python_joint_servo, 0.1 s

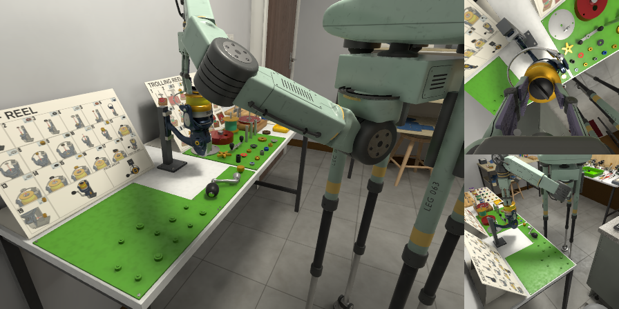R joints 9 112 63 89 65 115 162, 468 -394 289, 0 0 -100, -100 3 0, 47. Torso joints 600. Base. Camera 791 367 431, -46 -79 -41, -87 50 1
arm.servo_j([0.158, 1.962, 1.092, 1.555, 1.142, 2.015, 2.835])
arm.gripper.move(0.047)
torso.move(0.600)
base.move(0.000, 0.000, 0.000)

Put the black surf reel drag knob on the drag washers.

arm.servo_j([0.154, 1.964, 1.095, 1.555, 1.139, 2.012, 2.848])
arm.gripper.move(0.062)
